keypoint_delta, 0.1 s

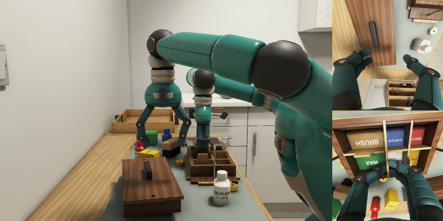R 113 293 947, -4 100 -5, -3 -5 -100, 0, tips 0 -8 145, 12 7 146, -12 8 146. L -10 196 709, -1 100 0, 100 1 -1, 70, tips 0 44 146, 12 -43 147, -12 -43 146. Base. Camera 1197, 0 17 99, 100 2 0

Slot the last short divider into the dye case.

R501511500499500501499500501t500519490i500485493m500485493 L500500500505500500496499500t500500500i500500500m500500500 B500500500
